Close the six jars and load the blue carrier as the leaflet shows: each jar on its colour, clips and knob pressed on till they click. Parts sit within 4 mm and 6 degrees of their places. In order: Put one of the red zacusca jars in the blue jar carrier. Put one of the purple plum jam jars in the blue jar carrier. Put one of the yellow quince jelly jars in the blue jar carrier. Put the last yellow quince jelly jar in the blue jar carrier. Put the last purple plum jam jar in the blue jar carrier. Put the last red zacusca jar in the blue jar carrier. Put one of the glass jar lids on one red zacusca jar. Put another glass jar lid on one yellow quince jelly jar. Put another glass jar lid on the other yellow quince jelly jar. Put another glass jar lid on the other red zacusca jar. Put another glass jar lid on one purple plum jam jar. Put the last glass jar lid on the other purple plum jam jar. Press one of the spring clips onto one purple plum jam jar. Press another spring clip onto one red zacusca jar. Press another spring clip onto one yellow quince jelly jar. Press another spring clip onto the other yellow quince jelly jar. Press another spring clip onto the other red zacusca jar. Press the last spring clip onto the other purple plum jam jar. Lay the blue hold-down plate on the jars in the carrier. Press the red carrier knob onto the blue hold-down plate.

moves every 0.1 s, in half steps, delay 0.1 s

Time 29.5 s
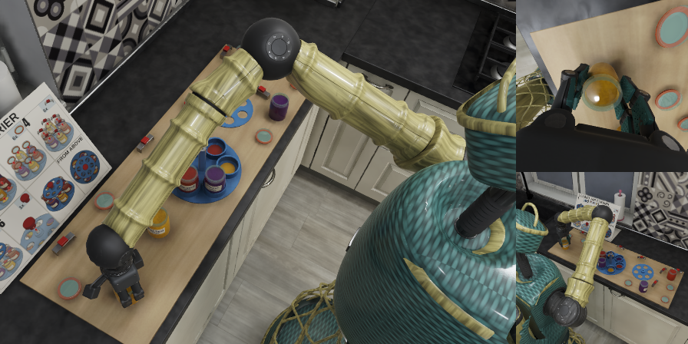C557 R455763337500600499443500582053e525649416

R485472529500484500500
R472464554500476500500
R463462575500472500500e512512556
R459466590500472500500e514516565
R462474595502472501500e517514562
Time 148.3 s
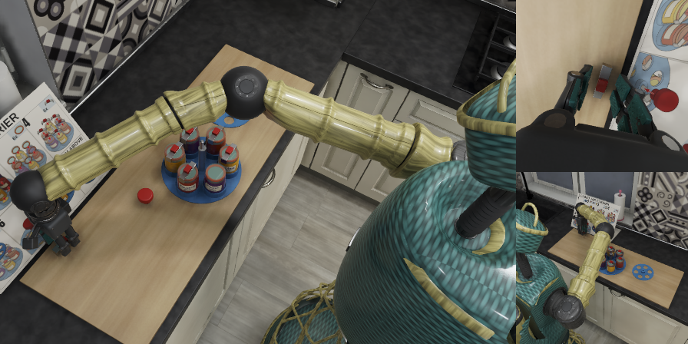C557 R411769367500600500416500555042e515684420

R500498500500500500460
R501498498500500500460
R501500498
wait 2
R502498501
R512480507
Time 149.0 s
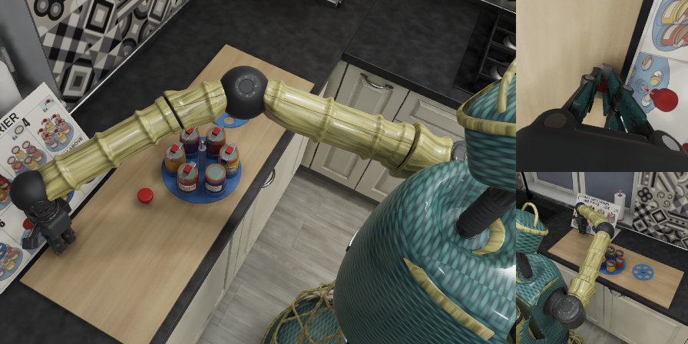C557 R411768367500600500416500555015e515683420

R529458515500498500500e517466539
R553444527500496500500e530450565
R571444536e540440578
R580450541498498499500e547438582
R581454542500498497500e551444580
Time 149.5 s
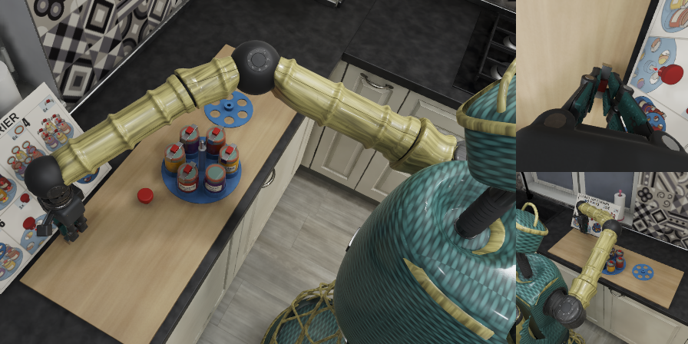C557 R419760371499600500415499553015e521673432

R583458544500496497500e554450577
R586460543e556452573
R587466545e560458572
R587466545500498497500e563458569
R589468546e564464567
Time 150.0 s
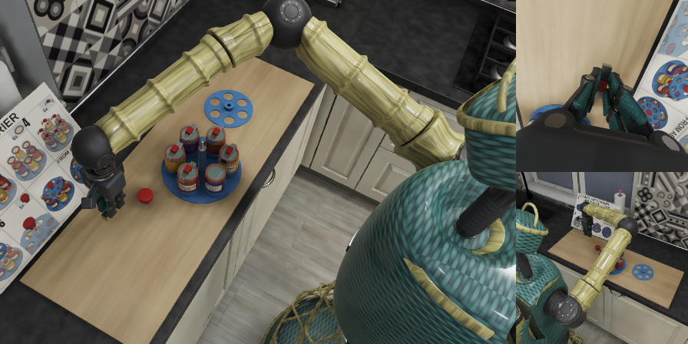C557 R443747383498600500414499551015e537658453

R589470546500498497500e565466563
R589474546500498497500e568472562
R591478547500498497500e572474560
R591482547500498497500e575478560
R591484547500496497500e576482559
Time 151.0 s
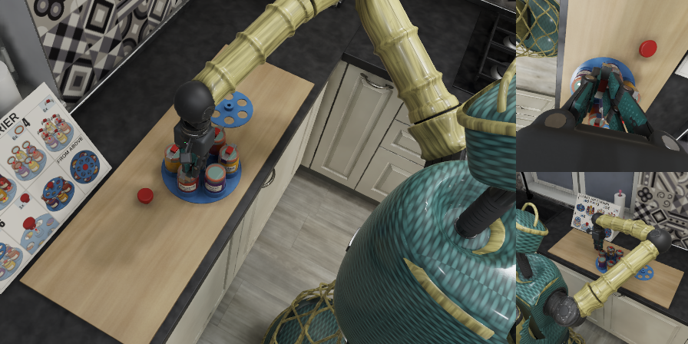C557 R492738408499600500412499547015e577646486

R550526524e538510526
R524518512e517508514
hold
hold
hold
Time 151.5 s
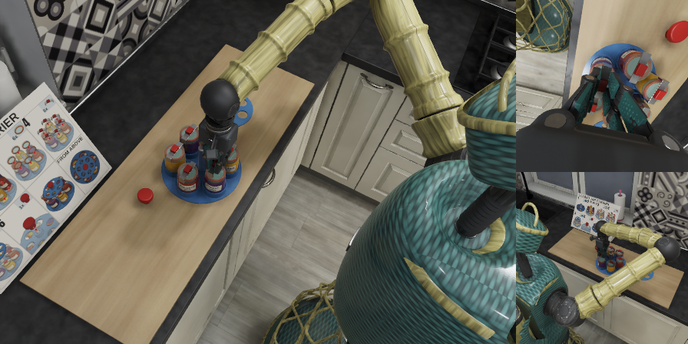C557 R503743414500600500411500546015e586648492

R500516500
R500530500
R500532500
R498526499e493512502
R501522498e493514502
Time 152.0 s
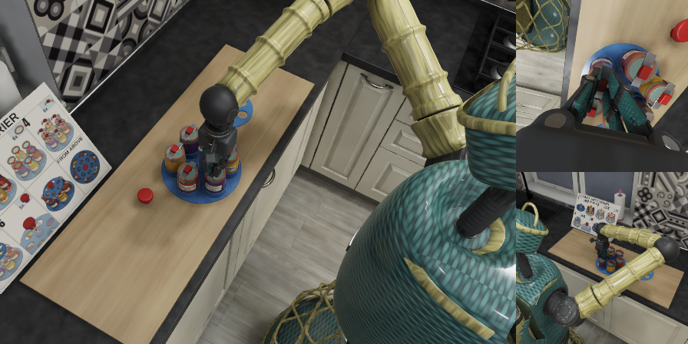C557 R503748414500600500411500546015e584649492

R501520498e493512502
R500520500e493510502
R500524500e492512501
R500526500
hold
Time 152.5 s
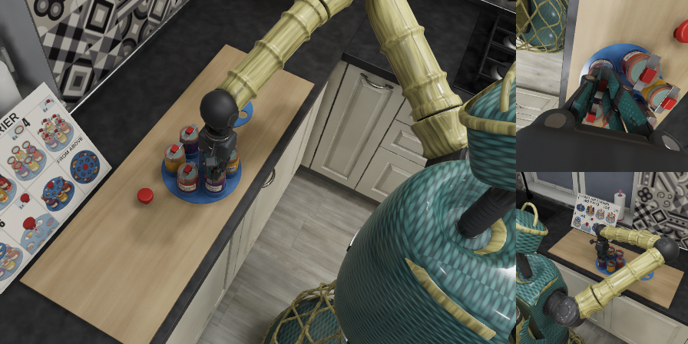C557 R503750414499600500411500546015e583651493

R500516500
R500506500
R500498500
R501492498
R501490498
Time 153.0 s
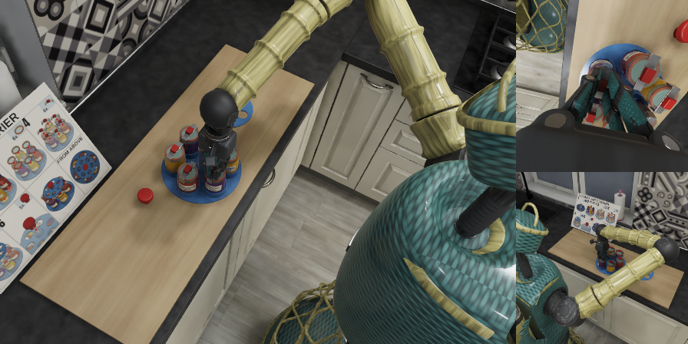C557 R503750414500600499411500546015e584651493

hold
hold
hold
R500502500
R500506500
hold
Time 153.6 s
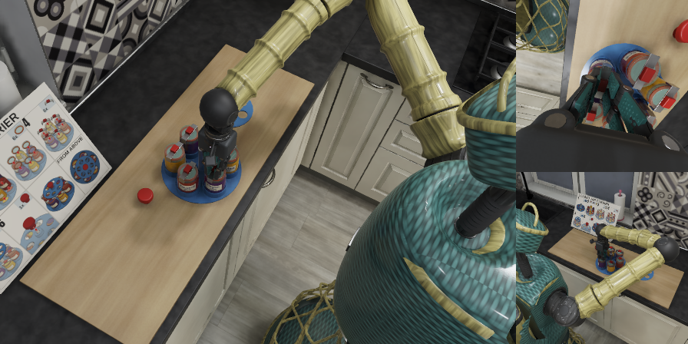C557 R503749414500600500411500546015e584650492

R500500500500502500515
hold
hold
hold
R501498498
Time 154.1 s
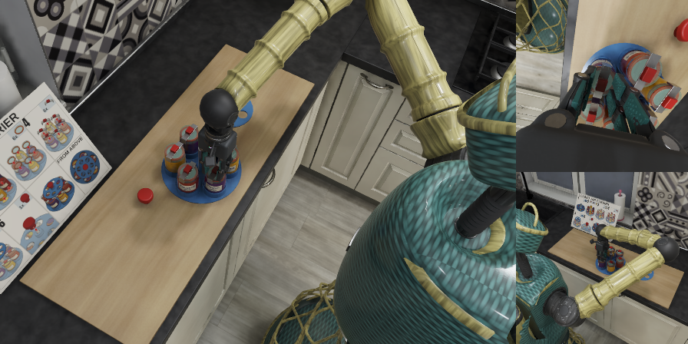C557 R503750414500600500412500547030e584650492

R504478501e510496503
R511458512500500500522e528488507
R532458536e559490522
R552468563e586498536
R560482582500502500500e599510543
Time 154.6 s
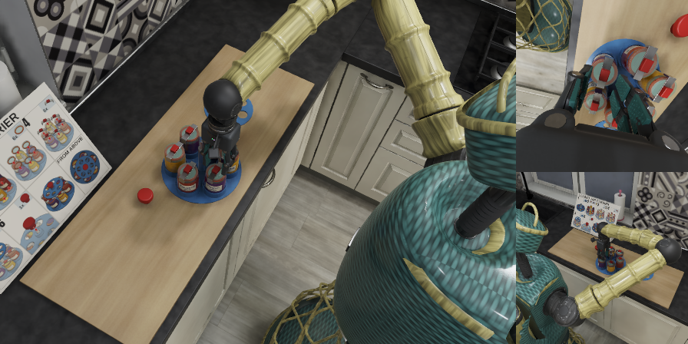C557 R506744418500600500412500547052e590648495

R557494589e600518542
R547504594e595526538
R536510598e588532534
R525518602e574534529
R516524605501502498500e561536523
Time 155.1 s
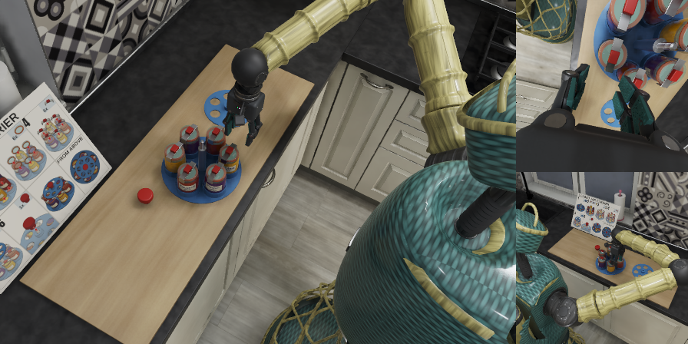C557 R518742439499600499412500548052e617654506

R501528604e545534518
R490534602e526532513
R478540598e511530512
R470544594503502500500e498528509
R465552588e482528506
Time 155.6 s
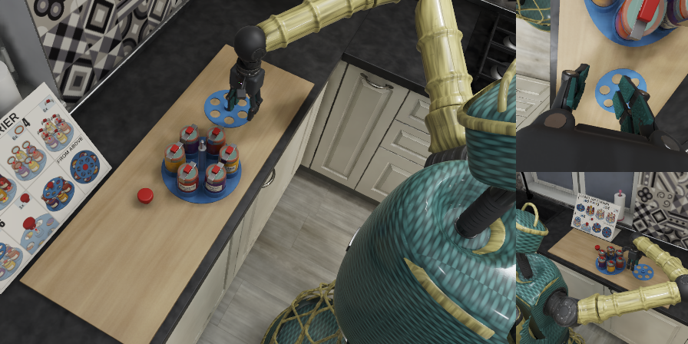C557 R519750469500600499412501548052e628663511

R462556580e475528506
R465554559
R474546538
R485526519
hold
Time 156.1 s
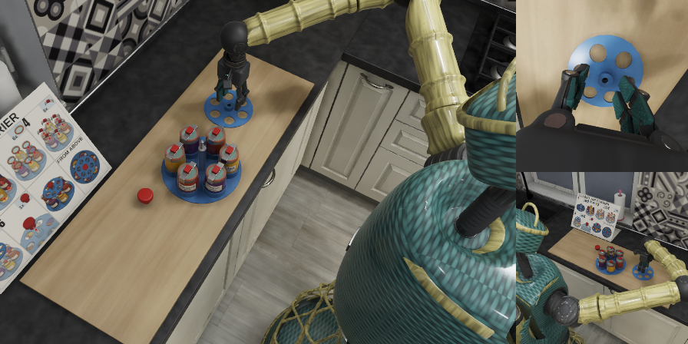C557 R511764488501600499413501549052e622670512

R498500499
hold
hold
hold
hold
R500496497
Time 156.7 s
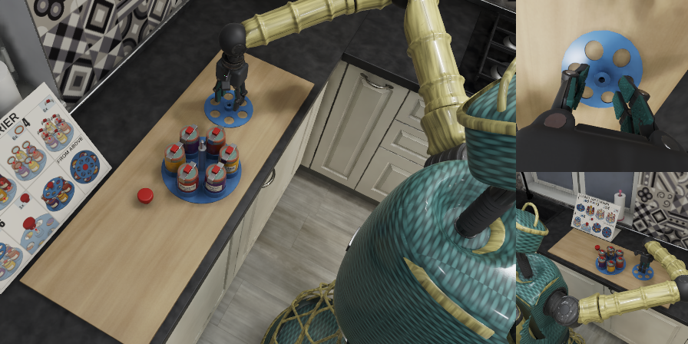C557 R510765489500600500413500549052e621670512

hold
hold
R498500499
hold
R500510497
R500524497
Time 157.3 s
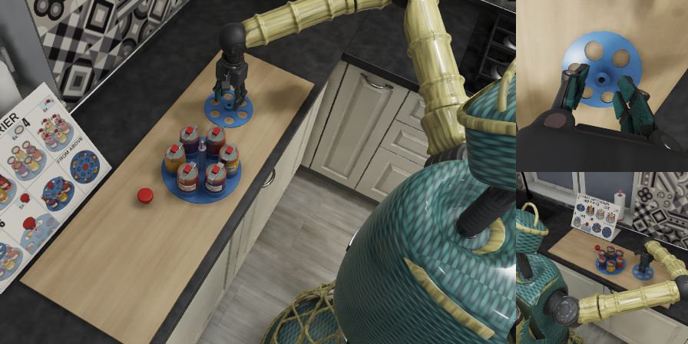C557 R510765489500600500413500549052e621670512

R500532500
R500526500
R501516498e500512503
hold
hold
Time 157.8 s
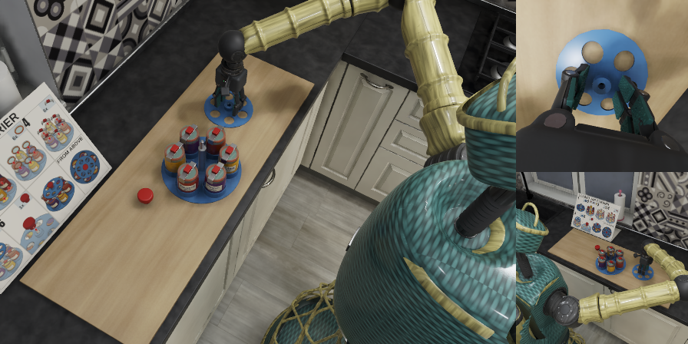C557 R510771488500600500413500549052e620672512

hold
R498500499500500500460
R498500499500500500460
R500500500500500500460
R500498500500500500466
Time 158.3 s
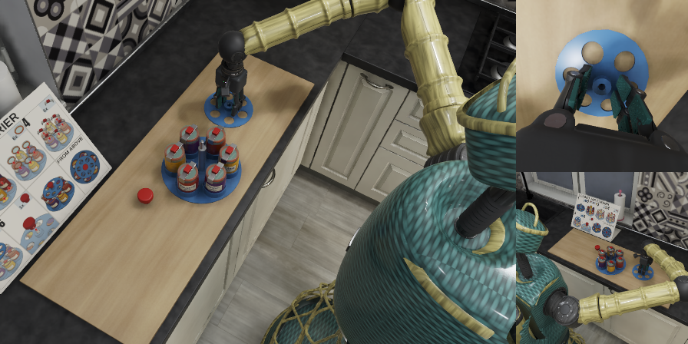C557 R510771488500600500413500549034e620673512

hold
hold
R500482497
R498454496
R496424486e509474495
R493402471e509464492
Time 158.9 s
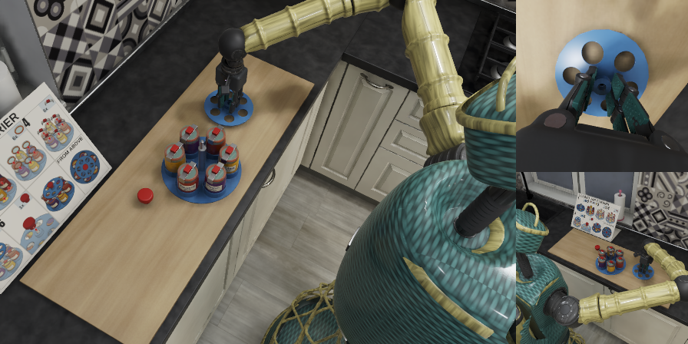C557 R510769489500600500413500549027e621671512

R487396456500502500500e497456488
R482404439e487454484
R479416427
R474426417
R473438409e455460476
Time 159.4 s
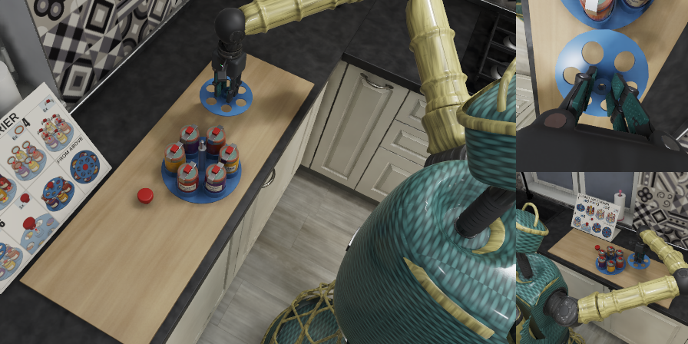C557 R507745478500600500413500550027e619660508

R472450403e450466476
R469460401e446466472
R469468398e438468468
R469480395e437470467
R470492394e432474463
